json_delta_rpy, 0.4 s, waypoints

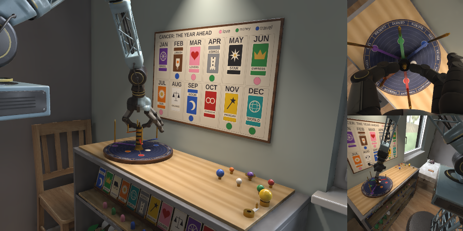R 739 92 1024, 28 20 -94, 65 -76 3, 22, tips 0 -26 158, 30 110 168, 0 20 160, -30 109 168. Camera -181 -782 1301, 80 58 -16, 59 -80 5

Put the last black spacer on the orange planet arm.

{"arm": {"position": {"x": -0.3, "y": 0.2, "z": -1.1}, "rotation": {"roll": 0.1, "pitch": 0.1, "yaw": 0.0}, "grip": 0.17, "thumb": {"thumb_x": 0.0, "thumb_y": -1.6, "thumb_z": -0.1}, "index": {"index_x": 0.0, "index_y": -0.1, "index_z": 0.1}, "middle": {"middle_x": 0.0, "middle_y": 2.1, "middle_z": -0.3}, "ring": {"ring_x": 0.0, "ring_y": -0.1, "ring_z": 0.1}}}
